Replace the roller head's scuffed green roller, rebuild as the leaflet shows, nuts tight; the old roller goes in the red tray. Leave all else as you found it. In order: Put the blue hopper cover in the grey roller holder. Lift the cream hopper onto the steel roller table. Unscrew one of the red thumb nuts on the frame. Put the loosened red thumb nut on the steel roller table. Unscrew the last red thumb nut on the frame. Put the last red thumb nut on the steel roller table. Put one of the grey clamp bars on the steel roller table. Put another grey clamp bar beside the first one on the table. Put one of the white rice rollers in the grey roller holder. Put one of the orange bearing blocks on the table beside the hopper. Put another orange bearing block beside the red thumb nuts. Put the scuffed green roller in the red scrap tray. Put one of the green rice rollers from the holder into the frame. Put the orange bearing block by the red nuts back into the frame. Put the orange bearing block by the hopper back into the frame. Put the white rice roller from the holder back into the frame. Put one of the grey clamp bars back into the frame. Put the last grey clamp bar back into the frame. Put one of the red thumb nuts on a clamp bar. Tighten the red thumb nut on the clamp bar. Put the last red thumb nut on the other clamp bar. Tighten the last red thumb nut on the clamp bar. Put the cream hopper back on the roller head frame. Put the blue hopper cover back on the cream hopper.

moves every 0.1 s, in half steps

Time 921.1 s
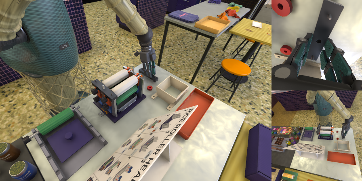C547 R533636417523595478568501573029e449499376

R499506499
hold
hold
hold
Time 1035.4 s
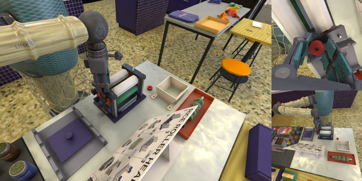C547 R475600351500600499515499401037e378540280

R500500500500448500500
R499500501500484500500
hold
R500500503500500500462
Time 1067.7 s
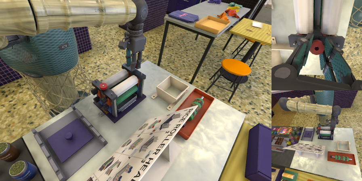C547 R506598385500600500446501584026e417522305

R501516501
R500508503
hold
hold
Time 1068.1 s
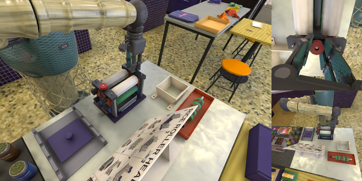C547 R506600385500600500446500584026e417523305

R500502500501542499500e499496501
R500502500501584499500
R501502501500600500500e494464517
R501502501500602500500e494466517
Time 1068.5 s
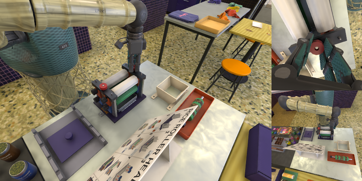C547 R506600385500600500492500600026e417518307

R501502501501604499500
R501502501501602499500e493460521
R501502501501602499500e494462523
R501502501503602500500e494460525
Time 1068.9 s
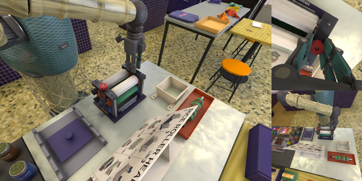C547 R506600385500600499556500583026e415510312

R501502501501604499500e494458528
R501500501501604499500
R501500501501602499500e494456534
R501500501501600499500
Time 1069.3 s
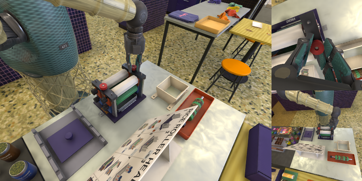C547 R506600385500600500599500511026e414500319

R501500501501602499500e494454539
R501500501501596499511
R501500501501560499500e497474525
R501498501500522500500
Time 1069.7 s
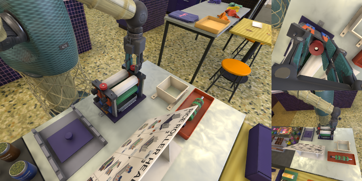C547 R506600385500600500587500450038e413492327

hold
hold
hold
R499500501499454499500e500522477
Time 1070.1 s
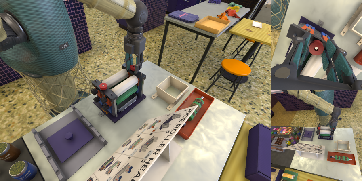C547 R506600385500600500586500449038e413491327

R500500500499410499500
R500502497500392500500e507554452
R500502500500392500500e508556453
R499502501499392501500e508554459
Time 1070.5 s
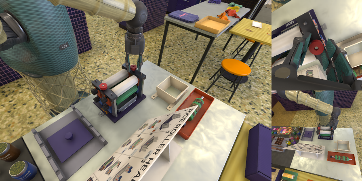C547 R506600385501600500598499519038e414501317

R499500501499392501500e508550465
R501500501500392500500e508548468
R501500501500392500500e508546470
R500500500500392500500
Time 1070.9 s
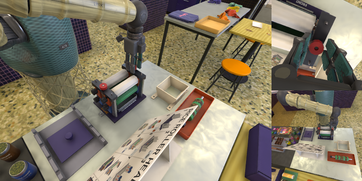C547 R506600385500600500555500584038e415512310

R499500501499390499500e506542477
R499502501499392499500e507544479
R500502500499394501500e509542480
R500500500499392501500e509540483
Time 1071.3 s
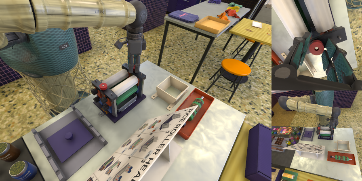C547 R506600385500600500477500597038e417521306

R501500501500392500500
R501500501500392500500e506536486
R500500503499392499500e506536486
R499502501499394499500e506536486
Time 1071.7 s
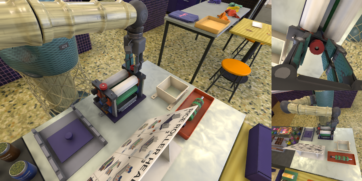C547 R506600385500600500419500559038e418529303

R500500500500396500500e506532489
R500500500499398501500e507534490
R500500500500398500500
R500500500500396500500e504528493
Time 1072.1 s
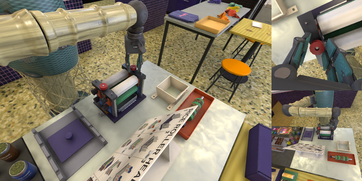C547 R506600385500600500403500476038e419535300

R499500501499396499500e506528494
R499502501499396499500e506528494
R501500501500398500500e506526494
R500500500499398501500e507526496
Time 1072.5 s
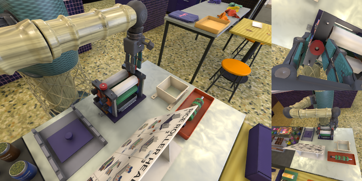C547 R506600385501600500447500415038e420541299

R500500500499396499500
R500500503500396500500e504524496
R500500503500398500500e507530496
R501500501500416500500
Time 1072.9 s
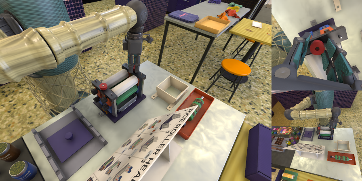C547 R506600385501600500521500402038e422547298

R500500500500456500500
hold
hold
R500500500500502500462
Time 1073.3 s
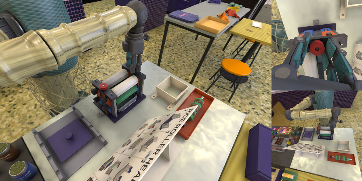C547 R506600385500600500540500408038e422547298

hold
hold
hold
hold
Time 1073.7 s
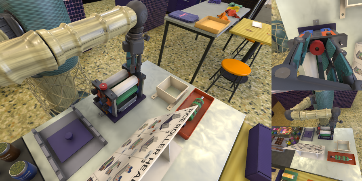C547 R506600385500600500539500408033e422547298

hold
hold
hold
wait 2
R500500503500542500500e499492501
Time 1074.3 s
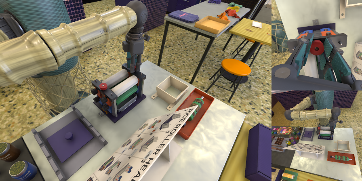C547 R506600385501600500539500408026e422547298

R500500503500586500500e499484504
R500500503500604500500e497476506
R500500503500606500500e497476506
R500500503500606500500e497476506
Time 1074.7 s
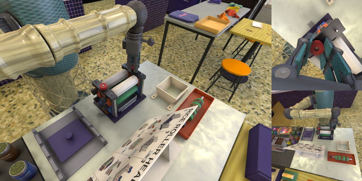C547 R506600384501600500471500404026e421543299

R500500503501604501500
R500500503501606501500e496472507
R500500503500604500500e497478506
R500498503500604500500
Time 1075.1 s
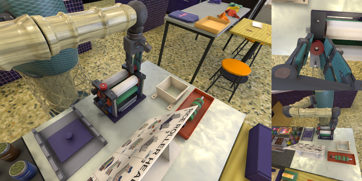C547 R506600384501600499412500453026e420537300

R501498501503606500500e496474507
R500498503501606499500
R501498501501604499500e494472508
R501498501503604500500
